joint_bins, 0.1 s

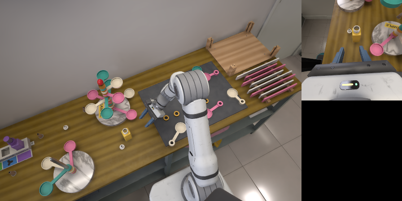R joints 9 35 121 55 56 28, 481 85 147, -9 70 -71, 99 13 1, 48. Torso joints 611. Base. Camera 33 199 1193, 46 -17 -87, -42 -91 -5

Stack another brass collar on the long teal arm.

138 135 122 122 131 124 112 128 128 128 128
